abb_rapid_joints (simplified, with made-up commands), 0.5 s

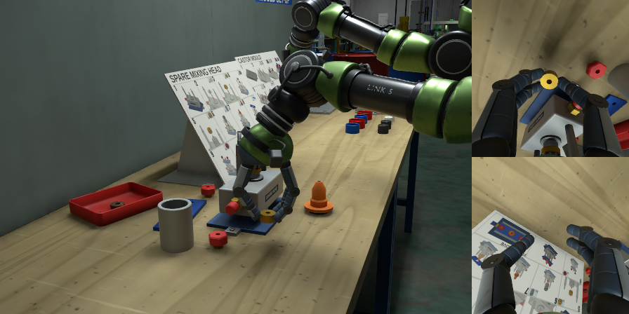R joints -9 18 96 -25 -82 -143, 615 -183 174, 0 0 -100, -86 52 0, 51, tips 0 -35 146, 12 33 147, -12 33 147. L joints -3 -20 117 -30 -71 -129, 383 256 57, 0 0 -100, 71 70 -1, 19, tips 0 19 145, 12 -18 147, -12 -18 146. Torso joints 719. Base. Camera -89 862 365, 64 -72 -26, -75 -66 -3
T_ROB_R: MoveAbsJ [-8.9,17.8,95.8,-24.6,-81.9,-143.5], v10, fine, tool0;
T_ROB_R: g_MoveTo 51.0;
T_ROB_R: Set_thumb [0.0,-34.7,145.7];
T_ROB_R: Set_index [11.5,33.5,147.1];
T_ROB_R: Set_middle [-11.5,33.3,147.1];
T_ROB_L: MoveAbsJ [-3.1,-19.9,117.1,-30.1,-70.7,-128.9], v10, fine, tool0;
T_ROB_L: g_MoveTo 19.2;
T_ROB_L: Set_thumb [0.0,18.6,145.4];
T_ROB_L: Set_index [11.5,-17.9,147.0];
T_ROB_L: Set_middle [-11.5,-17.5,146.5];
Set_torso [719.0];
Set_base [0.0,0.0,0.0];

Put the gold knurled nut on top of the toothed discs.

T_ROB_R: g_MoveTo 51.4;
T_ROB_R: Set_thumb [0.0,-34.8,145.7];
T_ROB_R: Set_index [11.5,33.6,147.0];
T_ROB_R: Set_middle [-11.5,33.0,147.1];
T_ROB_L: MoveAbsJ [-20.2,-9.2,124.2,-37.2,-97.9,-119.7], v300, fine, tool0;
T_ROB_L: g_MoveTo 4.5;
T_ROB_L: Set_thumb [0.0,9.9,142.7];
T_ROB_L: Set_index [11.5,-9.7,144.7];
T_ROB_L: Set_middle [-11.5,-10.6,144.4];
Set_base [0.0,0.1,0.0];
